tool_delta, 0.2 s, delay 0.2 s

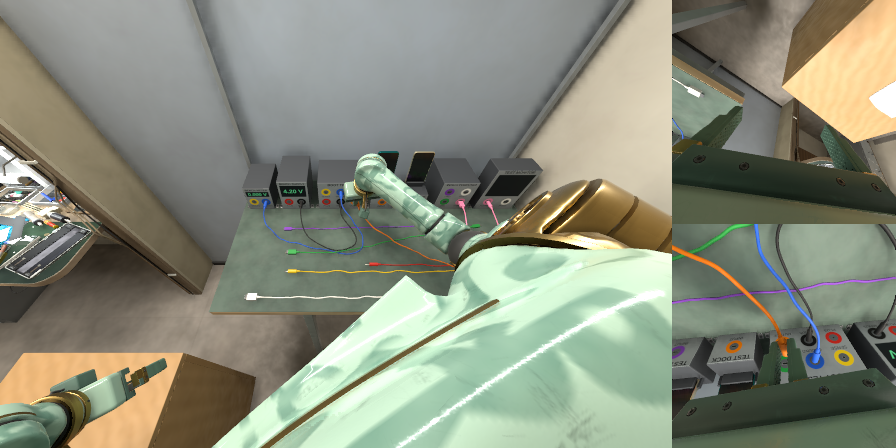R 75 549 537, -6 91 40, -99 0 -17, 10. L -398 517 30, -19 91 36, -88 1 -48, 110. Base. Head -40 51. Camera 661, 0 78 63, 100 0 0

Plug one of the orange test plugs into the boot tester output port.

R498500563506500516490 L500500500 B500500500
